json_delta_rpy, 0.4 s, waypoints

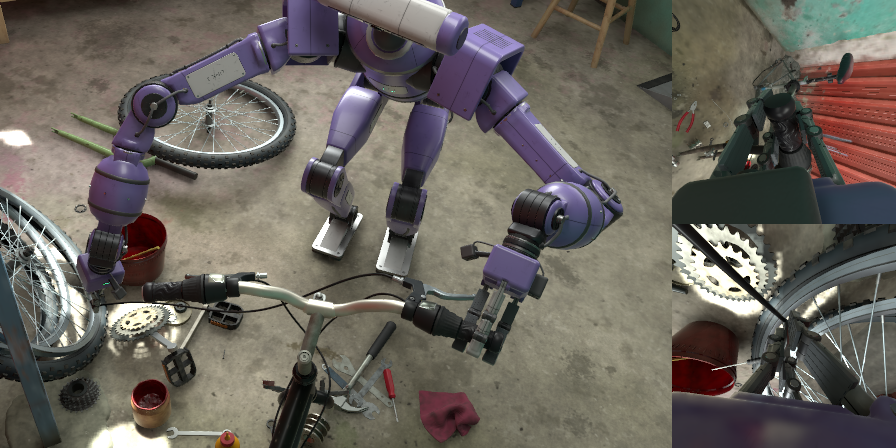R 606 -566 162, -5 -28 -96, 77 -62 14, 0. L 802 331 685, 80 -14 -58, 58 -10 81, 29. Camera 1585 236 1664, -69 -15 -71, -31 95 10

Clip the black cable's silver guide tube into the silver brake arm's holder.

{"right": {"position": {"x": 0.0, "y": 0.3, "z": 0.6}, "rotation": {"roll": 0.0, "pitch": -0.1, "yaw": 0.1}}, "left": {"position": {"x": -0.5, "y": -0.5, "z": 1.8}, "rotation": {"roll": -0.9, "pitch": -0.3, "yaw": 0.0}, "grip": 0.00}}
